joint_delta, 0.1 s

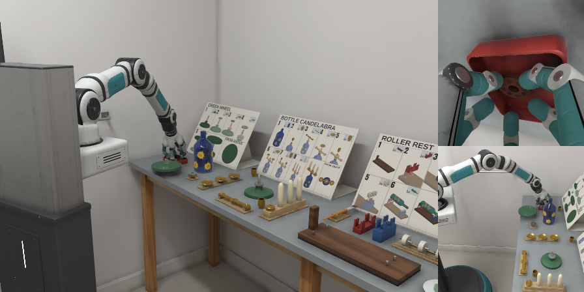R joints -14 70 60 1 23 -78, 834 193 32, 44 11 -89, -4 99 11, 39, tips 0 -27 146, 26 -9 146, 16 22 147, -16 22 146, -26 -9 146. Torso joints 694. Camera -773 -975 601, 84 48 -25, 50 -87 1

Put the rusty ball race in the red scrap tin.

R501500501501499499502t500499500i502500501m501501500r500500500l499499500
